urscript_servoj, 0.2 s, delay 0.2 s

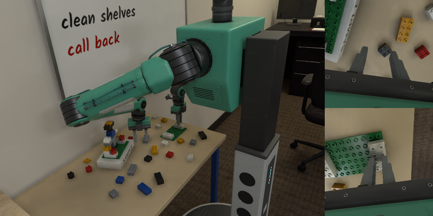R joints 74 44 -124 106 -119 51 -107, 441 -244 50, -1 1 -100, 6 -100 -1, 13. L joints 65 34 -104 111 58 -72 38, 435 108 112, 1 -1 -100, -73 -68 0, 44. Torso joints 772. Base. Camera -375 888 817, 58 -69 -43, -79 -62 -6
servoj([1.2838, 0.7713, -2.1684, 1.8500, -2.0853, 0.8973, -1.8727]) # right
rq_move(225) # right
servoj([1.1272, 0.5904, -1.8144, 1.9322, 1.0189, -1.2652, 0.6585]) # left
rq_move(154) # left
set_torso([0.772])
set_base([0.000, 0.000, 0.0000])

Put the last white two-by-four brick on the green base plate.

servoj([1.2621, 0.7587, -2.1685, 1.8231, -2.0940, 0.8820, -1.8735]) # right
servoj([1.1272, 0.5898, -1.8142, 1.9310, 1.0196, -1.2651, 0.6577]) # left
set_base([0.000, 0.000, -0.0001])
